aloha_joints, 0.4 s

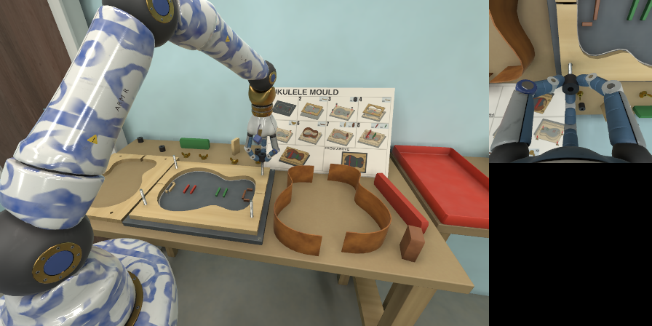R joints 20 36 -6 85 8 53 -90, 566 -210 103, 11 1 -99, 49 87 7, 19, tips 0 -19 146, 16 9 146, -13 7 146. Torso joints 500. Base. Camera -77 -302 463, 84 20 -51, 21 -98 -4
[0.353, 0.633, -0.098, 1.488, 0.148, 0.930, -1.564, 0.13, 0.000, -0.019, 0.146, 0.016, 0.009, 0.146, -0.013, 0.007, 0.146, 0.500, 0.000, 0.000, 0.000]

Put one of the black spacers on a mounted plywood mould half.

[0.348, 0.641, -0.101, 1.495, 0.143, 0.916, -1.559, 0.03, 0.000, -0.008, 0.141, 0.000, 0.000, 0.137, 0.001, 0.000, 0.138, 0.500, 0.000, 0.000, 0.000]
